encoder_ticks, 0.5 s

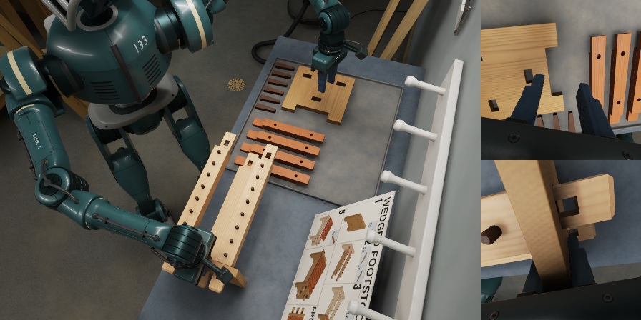R joints 85 5 -80 45 86 -93 1, 591 -48 960, -7 9 -99, 62 -78 -11, 18. L joints 32 115 -45 112 108 -66 23, 312 504 990, 11 -5 -99, 33 -94 8, 39. Torso joints 400. Base. Camera 888 -50 1863, -47 20 -86, 50 87 -7
3016,2109,1143,2556,3027,986,2056,18,2408,3353,1533,3327,3279,1300,2313,39,400,0,0,2048

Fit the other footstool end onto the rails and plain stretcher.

3009,2097,1167,2484,3058,976,1998,0,2404,3375,1372,3175,3326,1333,2272,39,400,0,0,2048
